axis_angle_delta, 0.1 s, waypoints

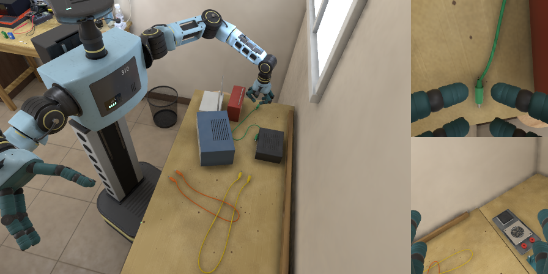R 430 -400 499, 90 2 -44, -11 -96 -27, 112, tips 19 -66 131, 19 66 131, -19 66 131, -19 -66 131. L 433 545 54, -1 -2 -100, -99 -13 1, 17, tips 19 17 109, 19 -17 109, -19 -17 109, -19 17 109. Base. Camera 753 -423 946, -35 54 -77, 83 56 2

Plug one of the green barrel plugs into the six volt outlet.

right position: -0.1 -0.1 0.0; rotation: 0.34 -0.94 -0.04 0.1; ring: 0.0 0.0 0.0
left position: -0.1 0.0 -3.6; rotation: 0.89 -0.31 0.34 0.9; gripper: 1.7; index: 0.0 0.0 0.0; middle: 0.0 0.0 0.0; ring: 0.0 0.0 0.0
base: 0.0 0.0 0.0
